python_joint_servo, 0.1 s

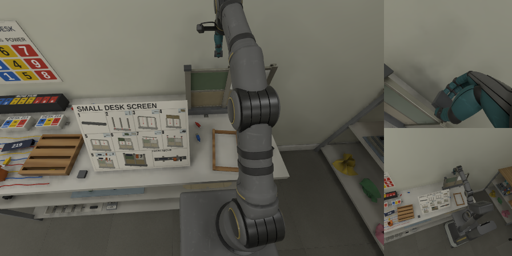R joints -6 35 -7 44 -5 67 10, 636 9 349, -3 -6 -100, 99 -15 -2, 27, tips 12 19 104, 18 59 105, 3 59 105. Torso joints 581. Base. Camera 14 153 694, 59 -4 -81, -6 -100 0
arm.servo_j([-0.113, 0.613, -0.127, 0.767, -0.095, 1.161, 0.171])
arm.gripper.move(0.027)
arm.move_thumb(0.012, 0.019, 0.104)
arm.move_index(0.018, 0.059, 0.105)
arm.move_middle(0.003, 0.059, 0.105)
torso.move(0.581)
base.move(0.000, 0.000, 0.000)

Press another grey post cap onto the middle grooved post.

arm.servo_j([-0.114, 0.614, -0.127, 0.765, -0.096, 1.162, 0.172])
arm.gripper.move(0.012)
arm.move_thumb(0.013, 0.027, 0.103)
arm.move_index(0.018, 0.054, 0.104)
arm.move_middle(0.003, 0.055, 0.104)
base.move(0.002, -0.021, 0.000)
